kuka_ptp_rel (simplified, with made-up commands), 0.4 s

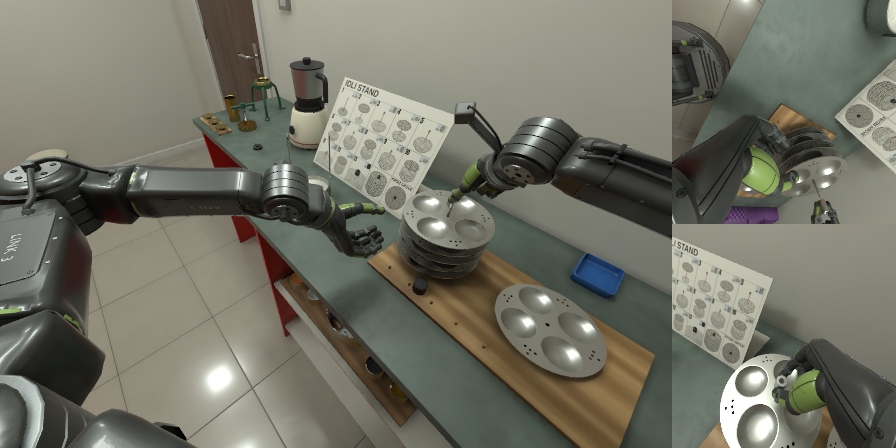R joints 97 28 -92 91 59 -68 98, 611 -45 201, 14 38 -92, 94 -34 1, 5, tips 15 33 124, 16 60 125, 7 45 62, -10 42 56, -22 42 51. L joints 88 55 -93 120 -112 47 28, 516 97 164, 69 -70 -17, 12 -12 98, 35, tips 15 -22 124, 21 -72 126, 4 -72 125, -12 -72 122, -27 -75 109. Torso joints 431. Base. Camera 102 30 545, 68 25 -69, 34 -94 0

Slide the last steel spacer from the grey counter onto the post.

R: PTP_REL {A1 -1.31, A2 -0.12, A3 -0.43, A4 0.11, A5 -1.50, A6 0.71, A7 0.82}
R: GRIP(0.0)
L: PTP_REL {A1 -0.01, A2 0.05, A3 0.00, A4 0.01, A5 0.02, A6 -0.03, A7 -0.04}
L: GRIP(35.6)
